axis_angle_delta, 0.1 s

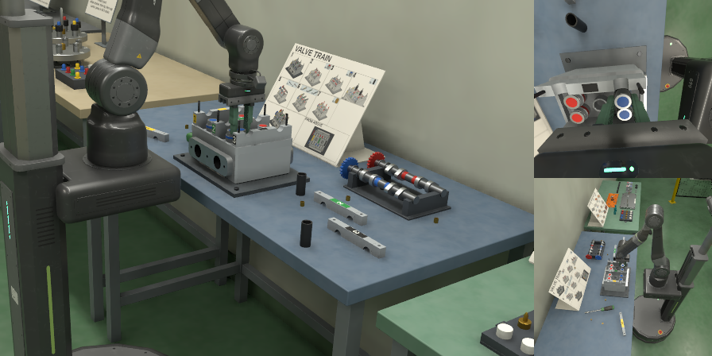R 359 -90 143, 0 0 -100, -100 2 0, 29. Base. Camera -646 -1530 695, 57 74 -36, 81 -59 5

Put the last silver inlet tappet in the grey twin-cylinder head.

position: 0.1 0.0 0.0; gripper: 1.9
base: 0.0 0.0 0.0
